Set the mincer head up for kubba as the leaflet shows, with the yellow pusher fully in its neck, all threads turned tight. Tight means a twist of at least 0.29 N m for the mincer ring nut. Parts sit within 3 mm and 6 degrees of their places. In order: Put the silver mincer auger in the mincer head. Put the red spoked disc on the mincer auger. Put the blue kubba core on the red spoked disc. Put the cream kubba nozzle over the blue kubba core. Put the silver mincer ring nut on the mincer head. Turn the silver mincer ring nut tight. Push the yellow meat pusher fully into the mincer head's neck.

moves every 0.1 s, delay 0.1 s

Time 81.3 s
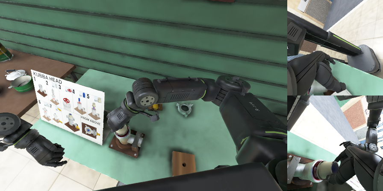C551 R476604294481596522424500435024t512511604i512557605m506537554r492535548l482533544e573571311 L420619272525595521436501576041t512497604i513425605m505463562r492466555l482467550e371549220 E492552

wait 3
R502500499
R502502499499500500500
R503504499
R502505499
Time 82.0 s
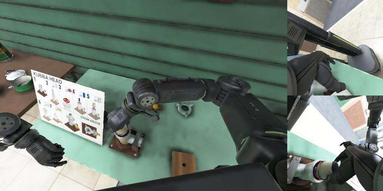C551 R476605294481596522424499435024t512511604i512557605m506537554r492535548l482533544e574571311 L420619272525595521436500576041t512497604i513425605m505463562r492466555l482467550e371549220 E492552

R502505499
R501506499
R501506499
R501506499
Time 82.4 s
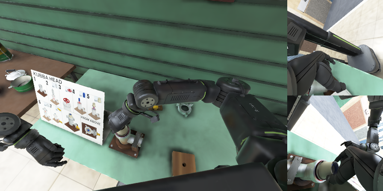C551 R476607294481596521424499435024t512511604i512557605m506537554r492535548l482533544e574573310 L420619272525595521436500576041t512497604i513425605m505463562r492466555l482467550e371549220 E492552

R501505499
R501505499
R501504499
hold
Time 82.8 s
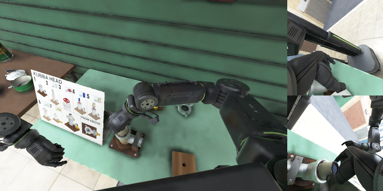C551 R476609294481596522424499435024t512511604i512557605m506537554r492535548l482533544e574574310 L420619272525595521436500576041t512497604i513425605m505463562r492466555l482467550e371549220 E492552

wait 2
Rt500507500i501493499
Rt501500500i500499500
Rt500499500i500501500
Rt500499500i500501500
Rt500498500i500502500
Rt500497500i500503500
Rt500493500i500513500m500499503r500500502l500500502
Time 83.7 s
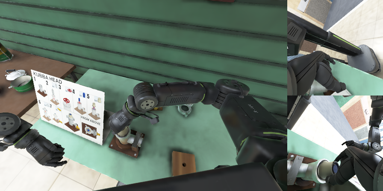C551 R476609294481596522424499435028t512508604i512559605m506537554r492535548l482533544e574574310 L420619272525595521436501576041t512497604i513425605m505463562r492466555l482467550e371549220 E492552

Rt500489500i500517500m500500505
Rt501486500i501520500m500499506r500499505
Rt501487499i501518499m499500505r500500503l500499504
Ri501512498m499500504r500500503
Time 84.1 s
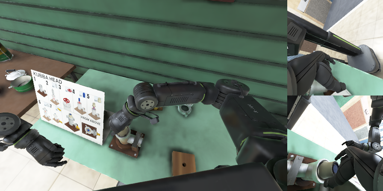C551 R476609294481596522424499435051t512495604i512580606m506536559r492534552l482533546e574574310 L420619272525595521436500576041t512497604i513425605m505463562r492466555l482467550e371549220 E492552

Rr500500502
hold
Rr500500502l501500501
hold
Rr500500501
hold
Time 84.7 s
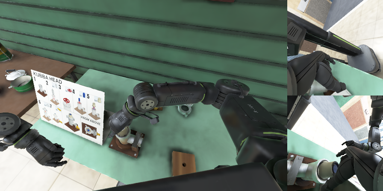C551 R476609294481596522424499435061t513489603i513589604m505536562r492534555l482532550e574574310 L420619272525595521436500576041t512497604i513425605m505463562r492466555l482467550e371549220 E492552

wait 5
R501493499
R502482499
R506473504499504500500
R514468513499509499500
R524471522498515497500e523477499
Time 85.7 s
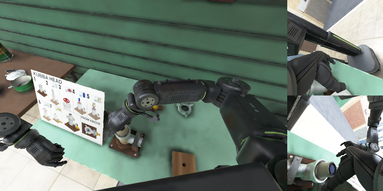C551 R477604295481596521422499437061t513489603i513589604m505537562r492534555l482532550e576570311 L420619272525595521436501576041t512497604i513425605m505463562r492466555l482467550e371549220 E492552

R531478530497520496500
R537487534496523496500
R539494536496524496500
R541500537496524497500
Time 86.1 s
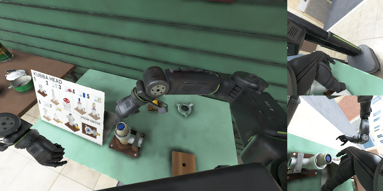C551 R487597305490597521411500455061t513489603i513589604m505537562r492534555l482532550e586565308 L420619272525595521436501576041t512497604i513425605m505463562r492466555l482467550e371549220 E492552

R542504537496524497500
R544508537496525498500
R547511536496525499500
R550515535496525499500
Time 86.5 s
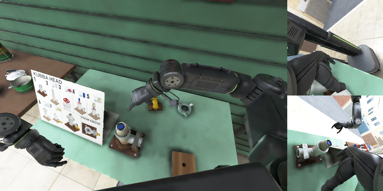C551 R500599317498598518402501481061t513489603i513589604m505537562r492534555l482532550e598563301 L420619272525595521436501576041t512497604i513425605m505463562r492466555l482467550e371549220 E492552

R554520533497525500500
R555524531497525500500
R556528527497525501500
R555529523498525501500e530494466
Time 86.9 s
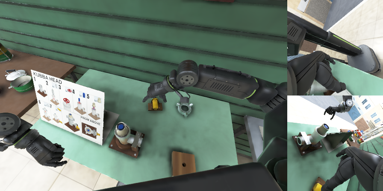C551 R517605327502599514400501509061t513489603i513589604m505537562r492534555l482532550e609563290 L419619272525595521435501576041t512497604i513425605m505463562r492466555l482467550e371549220 E492552

R554528519498525501500
R550526516498525502500
R546524514498525502500
R543522512498525502500
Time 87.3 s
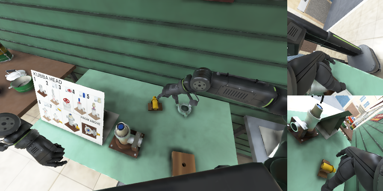C551 R534614334503599510407499536061t513489603i513589604m505537562r492534555l482532550e616562280 L419619273525595521436500576041t512497604i513425605m505463562r492466555l482467550e371549221 E492552

R541520511498525501500
R539519510497525501500
R537519510497525502500
R536519510497525502500
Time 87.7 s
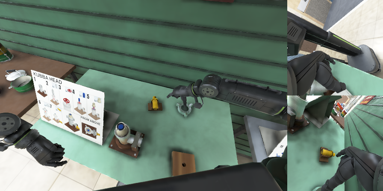C551 R547621338503600506420499560061t513489603i513589604m505537562r492534555l482532550e620561274 L419619273525595521436500576041t512497604i513425605m505463562r492466555l482467550e370549221 E492552

R535519509498525502500
R534521508498524502500
R532522507498523502500
R528526506498521502500
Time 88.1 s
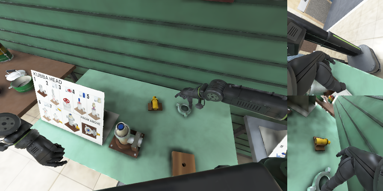C551 R558628341502600502440499580061t513489603i513589604m505537562r492534555l482532550e621560270 L419619273525595521436500576041t512497604i513425605m505463562r492466555l482467550e370549221 E492552

R523529505498518502500
R516529504499513502500
R509525502
R504518500
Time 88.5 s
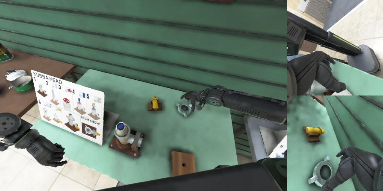C551 R565637342499600500456500590061t513489603i513589604m505537562r492534555l482532550e621563270 L419619273525595521436500576041t512497604i513425605m505463562r492466555l482467550e370549221 E492552

R502510499
hold
hold
hold
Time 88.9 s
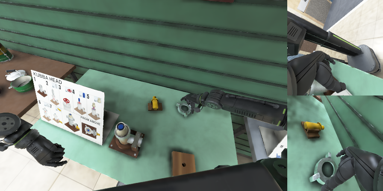C551 R566641342499600500457500590061t513489603i513589604m505537562r492534555l482532550e621564270 L419619273525595521436500576041t512497604i513425605m505463562r492466555l482467550e370549221 E492552

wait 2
Rm500500502
Ri502500500m500501514r500498507l500499503
Ri503501500m499518533r499505529l501499518
Ri504501500m498538539r497532545l498515536
Rm499546527r498550537l494545535
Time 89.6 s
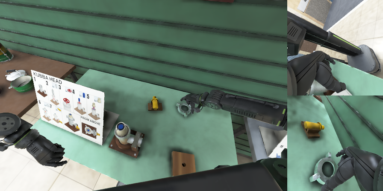C551 R566641342499600500457500590065t513489603i515589604m504544588r491534575l483530562e621564270 L419619273525595521436500576041t512497604i513425605m505463562r492466555l482467550e370549221 E492552

Rm500532510r499546517l492553518
Rm500519500r500526502l496536501
Rm500509499r500513498l500515495
Rl501507496
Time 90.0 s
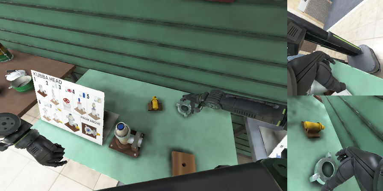C551 R566641342499600500457500590081t513489603i517590604m503586605r489585603l476582589e621564270 L419619273525595521436500576041t512497604i513425605m505463562r492466555l482467550e370549221 E492552

Rr500504499l500506497
Rm500501500l499505497
hold
hold
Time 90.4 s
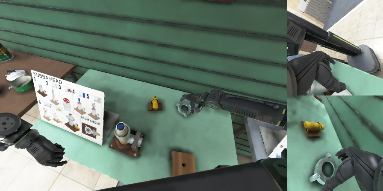C551 R566641342499600500457500590081t513489603i517590604m503589605r489590602l477585587e621564270 L419619273525595521436500576041t512497604i513425605m505463562r492466555l482467550e370549221 E492552

R499511501
R499522502
R499527502
R500524501
R500515500
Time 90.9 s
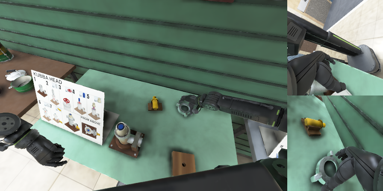C551 R565647343499600500457500590081t513489603i517590604m503589605r489590602l477585587e619568272 L419619273525595521435500576041t512497604i513425605m505463562r492466555l482467550e370549221 E492552

hold
R500503499
hold
hold
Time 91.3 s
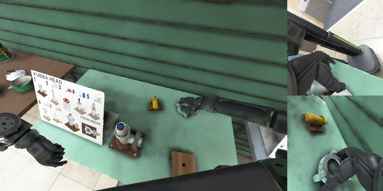C551 R565650343499600500457500590081t513489603i517590604m503589605r489590602l477585587e618569272 L419619273525595521436500576041t512497604i513425605m505463562r492466555l482467550e370549221 E492552

hold
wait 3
Rt500510501i500490501m500495500r500494500l500495503
hold
Rt500508501i500492501m500495500r500495500
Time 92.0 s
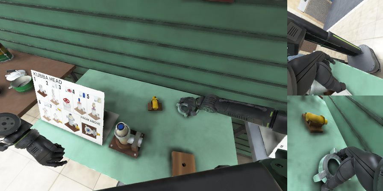C551 R565650343499600500457500590078t513495604i518583605m503586605r489585602l477581589e618569272 L419619273525595521436500576041t512497604i513425605m505463562r492466555l482467550e370549221 E492552

Rt500501501i500499501m500495500r500494500l500497501
R500498499m500495500r500494500
Rt500506501i500495501m500499500r500494500
Rt500517501i500491501m500499500
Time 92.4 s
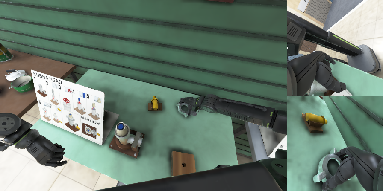C551 R565650343499600500457500590077t513494604i518583605m503583605r489579602l477578590e618569272 L419619273525595521436500576041t512497604i513425605m505463562r492466555l482467550e370549221 E492552

R500499499500501500500t501526501i500487501m500496500
Rt501528500i499485501m500493500r500496500
Rt501526500i499484501
hold
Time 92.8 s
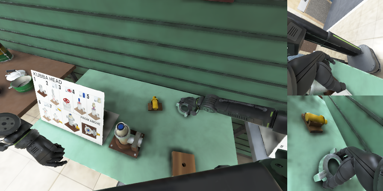C551 R565650343499600500458500591074t513497604i518583605m503583605r489578602l477578590e618569272 L419619273525595520436500576041t512497604i513425605m505463562r492466555l482467550e370549221 E492552

Rt500525500i499484502r501495500
hold
hold
R499486499500498500500
R495473497500496500500
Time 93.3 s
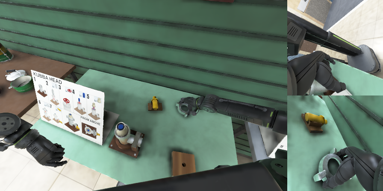C551 R565650343499600500458500591074t513497604i518583605m503583605r489577602l477578590e618569272 L419619273525595520436500576041t512497604i513425605m505463562r492466555l482467550e370549221 E492552

R487463493501489500500
R478461488501483500500
R471464485501478501500
R468468484500475501500
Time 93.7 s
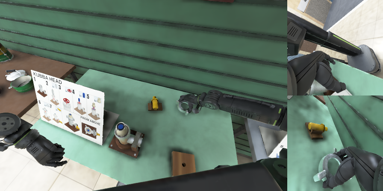C551 R561639341499600501447499585074t513497604i518583605m503583605r489577602l477578590e620564271 L419619273525595520436500576041t512497604i513425605m505463562r492466555l482467550e370549221 E492552

R466471483500474501500
R464473482500474501500e498492509
R463474481500474502500
R462473481500474502500
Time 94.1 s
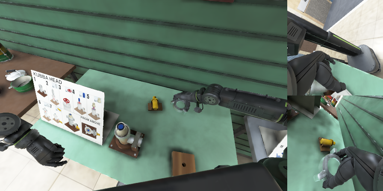C551 R550630336499600501425499567074t513497604i518583605m503583605r489577602l477578590e620561274 L419619273525595520436500576041t512497604i513425605m505463562r492466555l482467550e370549221 E492552

R460472480500474501500
R457469478500474501500
R454467477500474501500t499525500m501493501r501496501
R452465476500474502500
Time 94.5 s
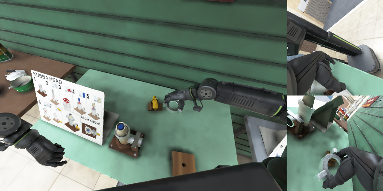C551 R537621330497600500410498543074t513497604i518583605m503583605r489577602l477578590e617562279 L419619273525595520436500576041t512497604i513425605m505463562r492466555l482467550e370549221 E492552

R450463474500474502500
R448463472500475501500
R448464471500475501500
R448467471500475500500
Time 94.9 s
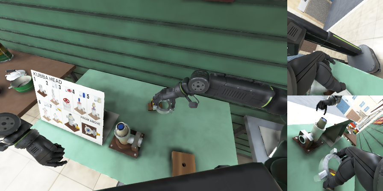C551 R520609322496600499401497515074t513497604i518583605m503583606r489578602l477578590e610563288 L419619273525595520436500576041t512497604i513425605m505463562r492466555l482467550e371549221 E492552

R450471470500474500500e463500538
R452474471501474500500e458497538
R454478471501474500500
R455482471500474500500
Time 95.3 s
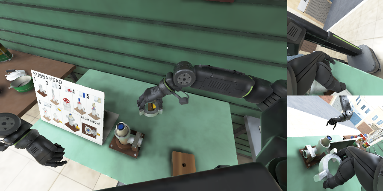C551 R504600313497600499401497487074t513497604i518583605m503583606r489578602l477578590e598563301 L420619272525595520436500576041t512497604i513425605m505463562r492466555l482467550e371549220 E492552

R457486471500475499500
R458489471500475499500
R459494471501475499500
R460500472501475499500
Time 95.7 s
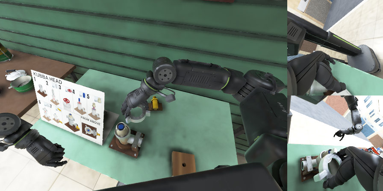C551 R490596304499600498409498459074t513497604i518583605m503583606r489578602l477578590e582563310 L420619272525595520436500576041t512497604i513425605m505463562r492466555l482467550e371549220 E492552

R465511475501478500500
R472523479501481500500
R483533486
R492537492
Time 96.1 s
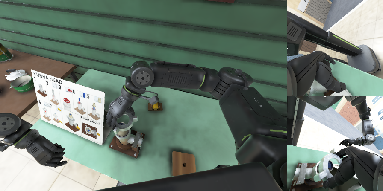C551 R479600297500600499421500438074t513497604i518583605m503583606r489578602l477578590e568567313 L420620272525595520436500576041t512497604i513425605m505463562r492466555l482467550e371549220 E492552

R498533497e496515496
R501526498500499500500e499510497
R501516499
hold
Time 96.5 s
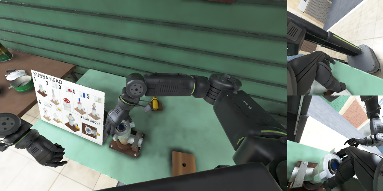C551 R477611296500600499423500436074t513497604i518583605m503583606r489578602l477578590e567571312 L420619272525595521436500576041t512497604i513425605m505463562r492466555l482467550e371549220 E492552

Rt501525500i498484501m501492500r501497500
hold
hold
hold
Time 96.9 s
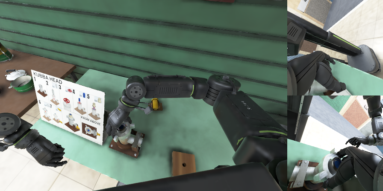C551 R477612296500600499424500436074t513497604i518583605m503583605r490578602l477578590e567571312 L420619272525595521436501576041t512497604i513425605m505463562r492466555l482467550e371549220 E492552

hold
R501500499500500501500
R502501499501500502500
R502503499
R502504499
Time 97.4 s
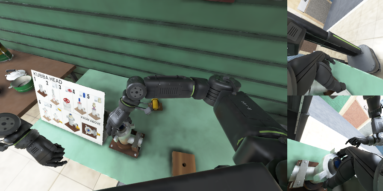C551 R477612296499600500423499436074t513497604i518583605m503583605r490578602l477578590e568572312 L420619272525595521436501576041t512497604i513425605m505463562r492466555l482467550e371549220 E492552

R502505498
R501505498
R501505499
R501505499
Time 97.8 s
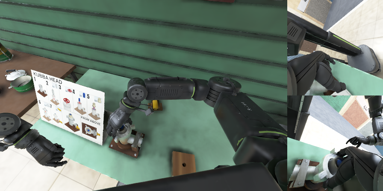C551 R478614296499600500423499436074t513497604i518583605m503583605r490578602l477578590e568573312 L420619272525595521436501576041t512497604i513425605m505463562r492466555l482467550e371549220 E492552

R501504499
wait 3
Rt500512501i499492501m501496500r500498500
Rt500499500i500499500m500499500r500499500
Ri500501500m500501500r500501500l500501500
Rt500499500i500501500m500502500r500502500l500502499
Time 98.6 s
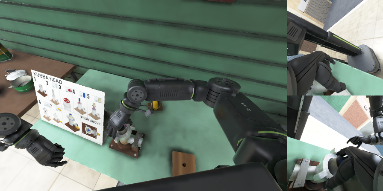C551 R477615296499600500424499436077t513495604i518585604m503584605r489578602l477579590e568574312 L420619273525595521436501576041t512497604i513425605m505463562r492466555l482467550e371549221 E492552

Rt500499500i500502500m500502500r500503500l500503499
Rt500498500i500502500m500503500r500503500
R501500499t500494499i499503500m500504500r500509500l500507497
Rt500495499i499503500r500509500l500509495
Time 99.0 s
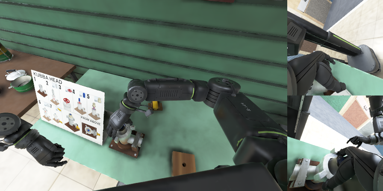C551 R478615296499600500423499436081t513492604i518588604m503588605r489583602l477582589e568574311 L420619272525595521436500576041t512497604i513425605m505463562r492466555l482467550e371549220 E492552

Rl500507496
Rl499504498
hold
Rt500501500
R502497500498500503500
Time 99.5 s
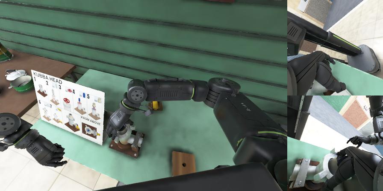C551 R477616296499600500424499436081t513489603i517589604m503589605r489590602l476588585e568574311 L420619272525595521435500576041t512497604i513425605m505463562r492466555l482467550e371549220 E492552

R503493501494500507500
R504489501490500512500
R504485502487500515500l500499500
R505484502485500517500
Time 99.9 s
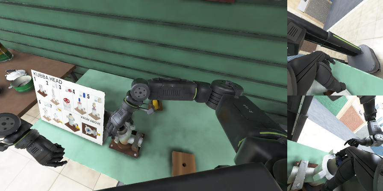C551 R478613296488599491424486436081t513490603i517589604m503590605r489590602l476588586e572576309 L420619272525595521436501576041t512497604i513425605m505463562r492466555l482467550e371549220 E492552

R505483503484500517500
R506486500487500515500l501499501
R508491494
R509496485496500505500
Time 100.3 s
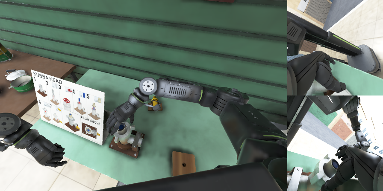C551 R479608296472593477429464440081t513490603i517589604m503590605r489590602l477587586e577581305 L420619272525595521436501576041t512497604i513425605m505463562r492466555l482467550e371549220 E492552

R510499477l500501500
R506500468e510501495
R500500460
R489500458
